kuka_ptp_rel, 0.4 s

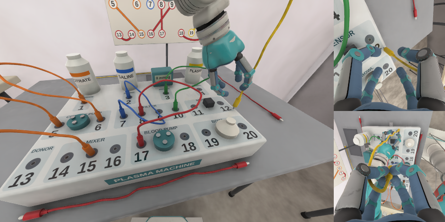R joints 142 71 -102 122 -58 74 105, 361 -176 1202, 28 6 -96, -81 56 -20, 6, tips 0 -10 119, 10 0 120, 0 9 119, -9 0 119. L joints 92 11 -90 72 -71 42 13, 426 -169 911, -6 -56 -83, 58 -70 42, 42, tips 0 28 123, 27 0 123, 0 -27 123, -27 0 123. Torso joints 451. Base. Head 0 41. Camera 161 0 1052, 75 0 -66, 0 -100 0

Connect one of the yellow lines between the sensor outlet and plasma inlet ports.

R: PTP_REL {A1 -0.12, A2 0.01, A3 -0.08, A4 0.13, A5 -0.14, A6 -0.16, A7 0.05}
R: GRIP(0.0)
L: PTP_REL {A1 6.59, A2 10.62, A3 0.69, A4 9.59, A5 4.32, A6 7.95, A7 2.23}
L: GRIP(41.8)
SET_torso({t1 1.1})
